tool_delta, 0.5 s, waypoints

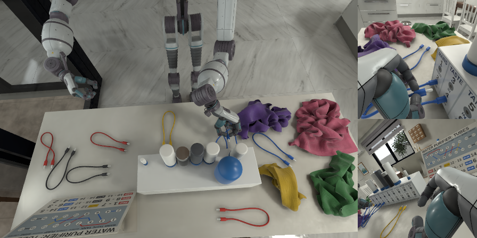R -464 788 545, 90 43 -4, 4 -17 -98, 12, tips 24 36 133, 26 81 135, 9 55 93. L 198 886 323, 3 84 -54, -100 -1 -7, 0, tips 24 -43 133, 27 -70 136, 9 -57 77. Base. Camera 970, -5 90 43, 100 5 0

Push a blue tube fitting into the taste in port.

R500500500500500500501t499500500i500500500m500500500 L511502507501497498499t502491496i502511493m500501501 B500500500
